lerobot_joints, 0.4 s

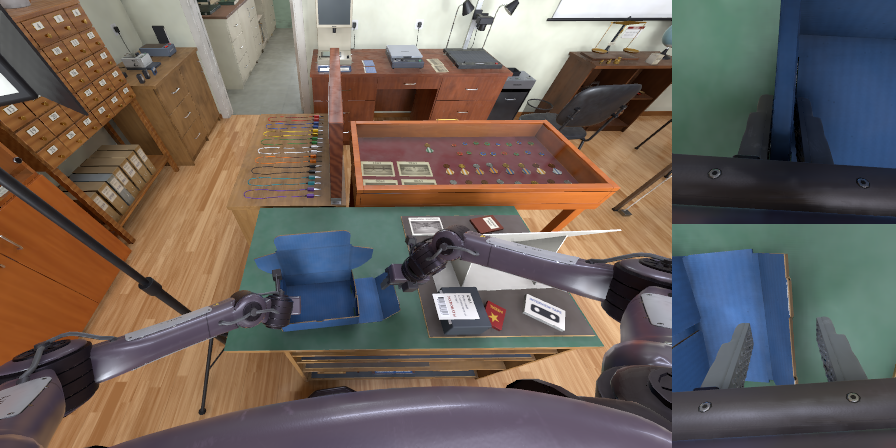R joints 48 57 -81 94 -49 -16 117, 441 -229 66, 14 23 -96, -1 -97 -23, 50. L joints 36 36 -85 93 -24 -60 102, 445 120 21, 45 8 -89, -2 -99 -11, 16. Torso joints 881. Base. Camera 129 -11 786, 63 -8 -78, -12 -99 0
{"right_j1.pos": 47.5, "right_j2.pos": 57.0, "right_j3.pos": -81.2, "right_j4.pos": 94.4, "right_j5.pos": -48.6, "right_j6.pos": -15.7, "right_j7.pos": 116.8, "right_grip.pos": 45, "left_j1.pos": 36.3, "left_j2.pos": 36.4, "left_j3.pos": -84.7, "left_j4.pos": 92.7, "left_j5.pos": -24.4, "left_j6.pos": -59.7, "left_j7.pos": 102.0, "left_grip.pos": 15, "t1.pos": 880.6, "forward.pos": 0.0, "left.pos": 0.0, "turn_left.pos": 0.0}

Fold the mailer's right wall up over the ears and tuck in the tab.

{"right_j1.pos": 44.5, "right_j2.pos": 55.3, "right_j3.pos": -80.5, "right_j4.pos": 91.9, "right_j5.pos": -43.4, "right_j6.pos": -10.5, "right_j7.pos": 114.6, "right_grip.pos": 45, "left_j1.pos": 37.0, "left_j2.pos": 35.8, "left_j3.pos": -87.3, "left_j4.pos": 91.5, "left_j5.pos": -21.2, "left_j6.pos": -60.3, "left_j7.pos": 101.3, "left_grip.pos": 14, "t1.pos": 880.1, "forward.pos": 0.0, "left.pos": 0.0, "turn_left.pos": 0.0}
